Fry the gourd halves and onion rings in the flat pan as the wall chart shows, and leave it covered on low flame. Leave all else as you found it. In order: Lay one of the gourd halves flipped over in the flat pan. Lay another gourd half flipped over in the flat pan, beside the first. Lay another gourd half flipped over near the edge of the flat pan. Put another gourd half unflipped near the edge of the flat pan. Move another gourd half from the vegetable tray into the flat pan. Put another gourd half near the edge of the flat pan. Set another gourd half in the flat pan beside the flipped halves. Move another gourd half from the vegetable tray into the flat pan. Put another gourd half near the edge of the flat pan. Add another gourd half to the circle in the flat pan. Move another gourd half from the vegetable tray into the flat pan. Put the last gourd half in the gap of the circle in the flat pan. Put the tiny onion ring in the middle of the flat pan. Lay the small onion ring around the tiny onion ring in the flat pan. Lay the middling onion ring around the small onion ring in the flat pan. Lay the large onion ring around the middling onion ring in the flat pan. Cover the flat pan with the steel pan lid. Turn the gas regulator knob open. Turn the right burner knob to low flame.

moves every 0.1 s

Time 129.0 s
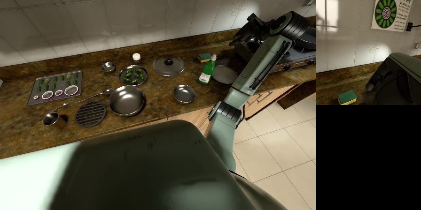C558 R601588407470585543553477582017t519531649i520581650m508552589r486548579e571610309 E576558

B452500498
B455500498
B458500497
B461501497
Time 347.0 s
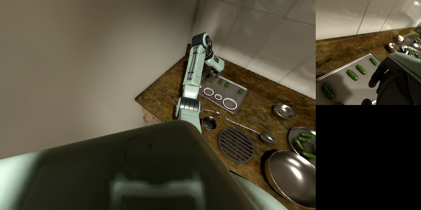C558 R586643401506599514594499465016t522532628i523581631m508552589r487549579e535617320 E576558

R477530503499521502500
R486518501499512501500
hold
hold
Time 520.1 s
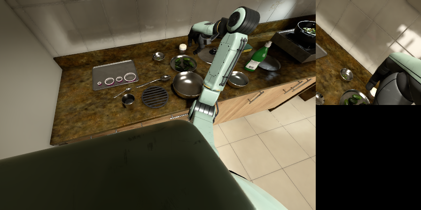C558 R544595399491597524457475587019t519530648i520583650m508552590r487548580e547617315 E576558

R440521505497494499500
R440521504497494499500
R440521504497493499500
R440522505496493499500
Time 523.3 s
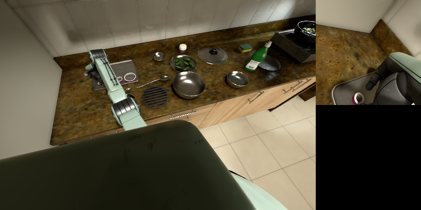C558 R398658401500600500421500561019t519530648i520583650m508552590r487548580e469612313 E576558

R499514499
R500508500
hold
R500501500
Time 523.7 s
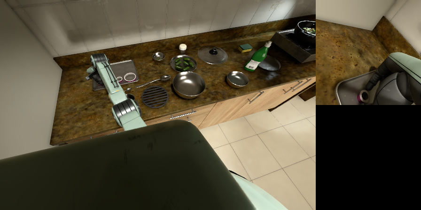C558 R398662401500600500421500561019t519530648i520583650m508552590r487548580e469613313 E576558

hold
hold
Rt500503500i501496500
Rt500505500i501495500
Ri501494500
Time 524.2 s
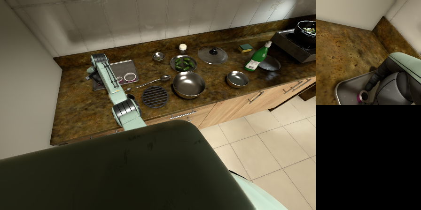C558 R398662401500600500421499561013t520533648i521579650m508552590r487548580e469613313 E576558

Rt500504500i500494500
Rt500503500i500494500
Rt500499500i500498500
Rt500503499i501496498m500500499r500500499
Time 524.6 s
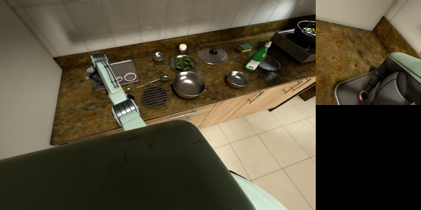C557 R398662401500600500421499561011t520534649i521576651m508552590r487548580e469613313 E576558

Rt500505499i501495498m500499496r500500496
R500498500t501506499i501495499
R500492500t500506499m500500496r500500496
R500484500m500500496r500500497
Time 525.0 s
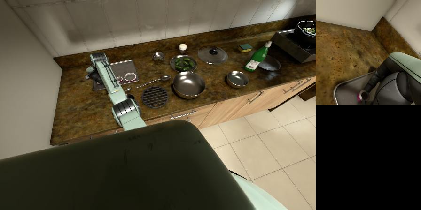C558 R398660401500600500421500561009t520535648i521575650m508552585r487548575e469612313 E576558

R501478500m500500496r500500497
R507473499500501500500m500500496r500501497
R517469498501503500500
R528471496502505501500
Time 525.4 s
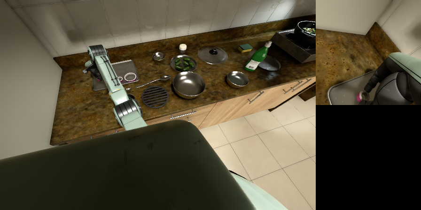C558 R403647400499600502423498564009t519535648i521575650m508552581r487549572e470614313 E576558

R537479494502506501500
R543485494502506501500
R547486494502507501500
R550485493503508501500
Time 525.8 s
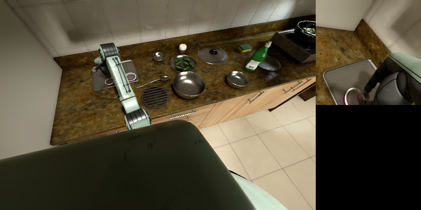C558 R422640398497600507430493571009t519535648i521575650m508552581r487549572e479625309 E576558

R551484492503509501500
R551484492503508500500
R551484493503508500500
R551485493502508500500
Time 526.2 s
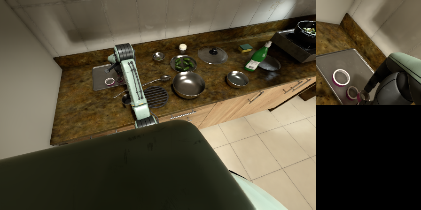C558 R444633395497599513440488579009t519535648i521575650m508552581r487549572e489633305 E576558

R551484492502508500500
R551484491503509500500t502505499m500501499r500501499
R551484491503509500500
R551484491503508500500
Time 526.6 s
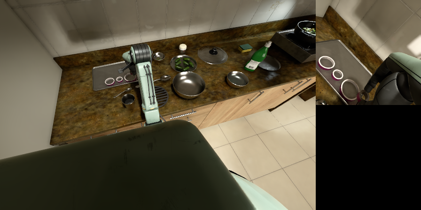C557 R466625391497598518451483585010t520535649i521575650m508553580r487550571e498638302 E576558

R551484491503508500500
R551484492504509500500
R550484491504509499500
R550484491503509499500
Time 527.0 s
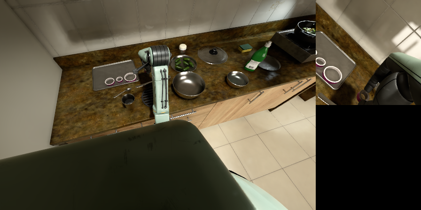C558 R488618388500597525462477590010t521535649i521575650m508553580r487550571e507641301 E576558

R551483491503509499500
R551483491504508499500
R550484491504508499500
R550483491503509499500
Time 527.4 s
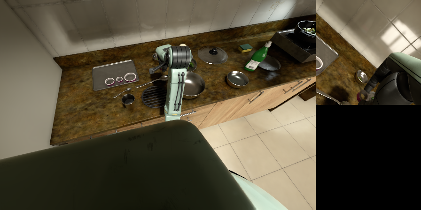C558 R511611384504595530474472592010t521535649i521575650m508553580r487550571e517641301 E576558

R549482491503509499500
R549482490504509499500
R549483489503509499500
R549483489503509499500
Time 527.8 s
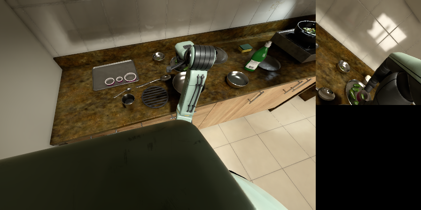C558 R530604380508594534485467593010t521535649i521575650m508553580r487550571e528639301 E576558

R548482489503508499500
R547482489503508498500
R542484490503508498500
R533486492502507499500
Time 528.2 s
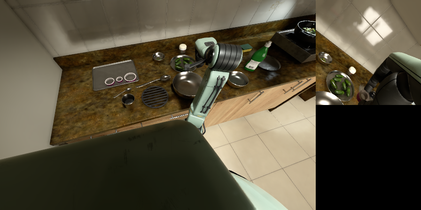C558 R552596375515591538497462593010t521535649i521575650m508553580r487550571e539636301 E576558

R518492495
hold
hold
hold
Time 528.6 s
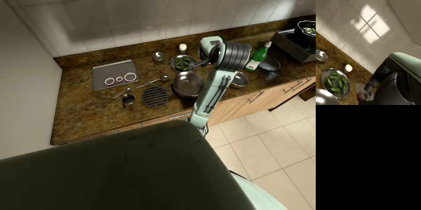C558 R555594374516591537498462593010t521535649i521575650m508553580r487550571e542635302 E576558

hold
Rt499505499 B502500500
B504500500
B508500500
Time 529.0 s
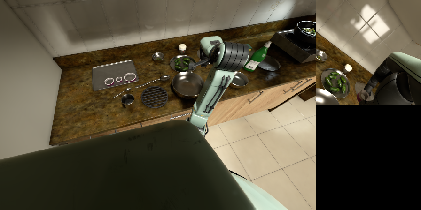C558 R555594374516591537498462593009t519536649i521575650m508553580r487550571e542635302 E576558

B511500500
B514500501
B517500501
B520500501
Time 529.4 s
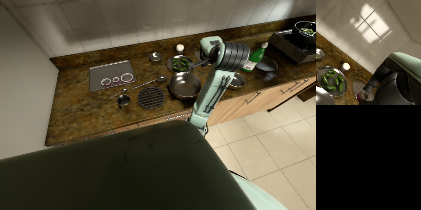C557 R555594374516591537498462593009t519536649i521575650m508553580r487550571e541635302 E576558

B522500501
B525500502
B529500502
B532500502
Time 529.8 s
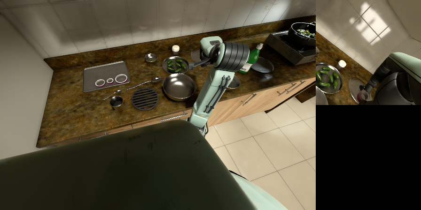C557 R555594374516591537498462593009t519536649i521575650m508553580r487550571e540635301 E576558

B534500502
Rt501505499 B536500502
R500499500 B539500502
B541500502
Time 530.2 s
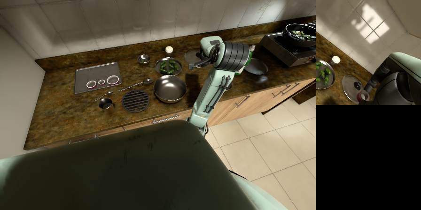C557 R555594375516591537498462593009t520536649i521575650m508553580r487550571e540635301 E576558

B544500502
B546500503
B549500503
B551500503
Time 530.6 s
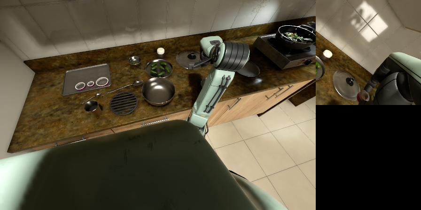C557 R555594375516591537498462593009t520536649i521575650m508553580r487550571e539635301 E576558

B553500503
B554500503
B556500503
B558500503
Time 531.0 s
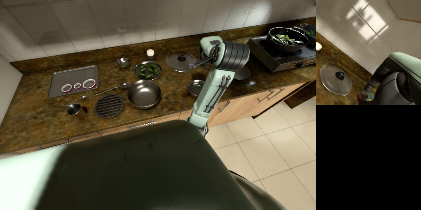C557 R555594375516591537498462593009t520536649i521575650m508553580r487550571e539635301 E576558

B560500503
B561500503
B562500504
B563500504
